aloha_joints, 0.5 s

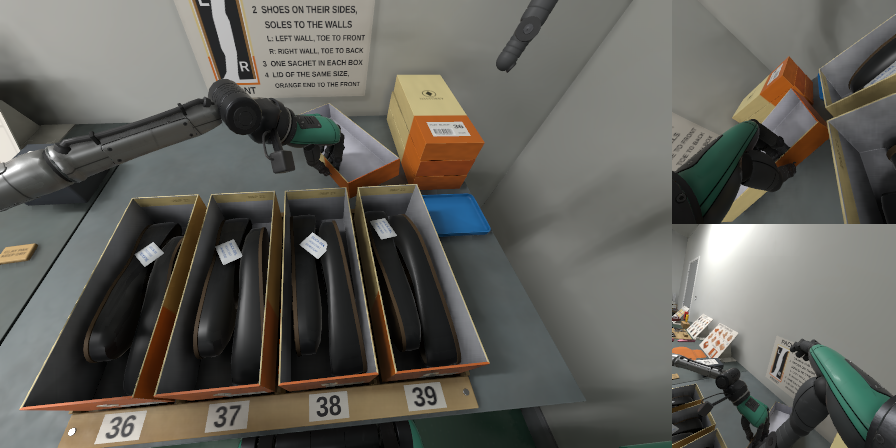R joints 98 84 -58 124 123 -37 8, 466 -143 360, 20 67 -71, 70 41 59, 96, tips 15 -29 113, 21 123 113, 4 123 115, -12 124 111, -29 119 90. L joints 88 35 -80 96 79 -41 -10, 579 -31 63, 20 -16 -97, -38 90 -23, 0, tips 18 -38 124, 27 -49 125, 4 -50 124, -13 -50 122, -27 -51 109. Torso joints 174. Base. Head -5 41. Camera 175 -7 407, 60 -6 -80, -8 -100 2
[1.531, 0.618, -1.405, 1.667, 1.384, -0.721, -0.177, 0.00, 0.018, -0.038, 0.124, 0.027, -0.049, 0.125, 0.004, -0.050, 0.124, -0.013, -0.050, 0.122, -0.027, -0.051, 0.109, 1.716, 1.473, -1.010, 2.171, 2.142, -0.643, 0.140, 1.00, 0.015, -0.029, 0.113, 0.021, 0.123, 0.113, 0.004, 0.123, 0.115, -0.012, 0.124, 0.111, -0.029, 0.119, 0.090, 0.174, 0.000, 0.000, 0.000, -0.080, 0.711]

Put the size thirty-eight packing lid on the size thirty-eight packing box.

[1.578, 0.730, -1.253, 1.668, 1.683, -0.823, -0.271, 0.00, 0.016, -0.063, 0.113, 0.019, -0.034, 0.118, 0.004, -0.047, 0.122, -0.012, -0.047, 0.120, -0.026, -0.050, 0.109, 1.717, 1.471, -1.010, 2.171, 2.139, -0.644, 0.142, 1.00, 0.015, -0.030, 0.113, 0.022, 0.124, 0.113, 0.004, 0.123, 0.115, -0.012, 0.124, 0.111, -0.029, 0.119, 0.090, 0.173, 0.000, 0.000, 0.000, -0.079, 0.710]
